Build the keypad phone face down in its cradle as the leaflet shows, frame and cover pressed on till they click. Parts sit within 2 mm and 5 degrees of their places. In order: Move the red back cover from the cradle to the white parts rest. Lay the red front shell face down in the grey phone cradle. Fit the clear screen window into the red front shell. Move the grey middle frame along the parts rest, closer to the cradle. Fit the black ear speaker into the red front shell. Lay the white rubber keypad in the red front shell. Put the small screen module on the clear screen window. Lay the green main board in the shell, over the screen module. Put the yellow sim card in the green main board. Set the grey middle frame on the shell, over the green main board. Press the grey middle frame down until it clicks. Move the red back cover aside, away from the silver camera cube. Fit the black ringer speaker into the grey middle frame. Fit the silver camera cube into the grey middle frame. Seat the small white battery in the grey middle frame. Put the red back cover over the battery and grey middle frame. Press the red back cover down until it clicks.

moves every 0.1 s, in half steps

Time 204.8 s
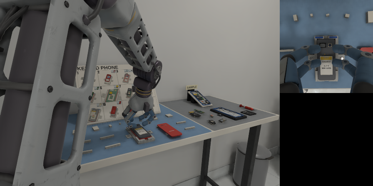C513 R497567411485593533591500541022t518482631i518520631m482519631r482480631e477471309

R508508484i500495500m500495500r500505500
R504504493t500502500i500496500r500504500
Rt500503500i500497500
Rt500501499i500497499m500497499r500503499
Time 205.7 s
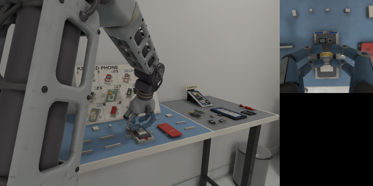C513 R498569409485593534591500541013t518485630i518514630m482514630r482486630e477470307

R500508500r500499500
R500508500
R500506500
R500506500
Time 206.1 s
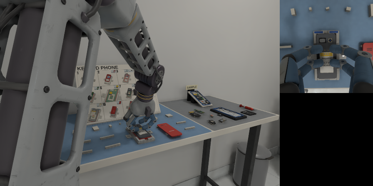C513 R498570409484593534591500541013t518486630i518515630m482514630r482486631e477470308

R500508500
R500508500
R500508500m500500501r500500501
hold
Rm500500502
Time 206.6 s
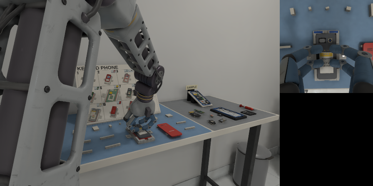C513 R498570409485593534591500541013t518486630i518515630m482514629r482486630e477471308

Rr500500502
hold
hold
R500494500m500501502
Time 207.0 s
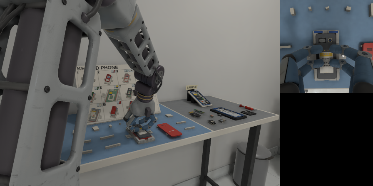C513 R498570409485593534591500541013t518486630i518515630m482514630r482486630e477471308

R498486499502498501500
R499480502502498501500
R500480500m500500499
R500486500m500499499r500500499
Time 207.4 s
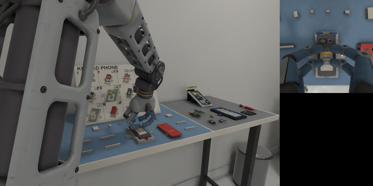C513 R498567409484593534591500542013t518486630i518515630m482515631r482486631e477470307

hold
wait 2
Rt500496500i500503500m500504500r500496500
Rt500493500i500507500m500507500r500493500
Rt500490500i500510500m500510499r500490500
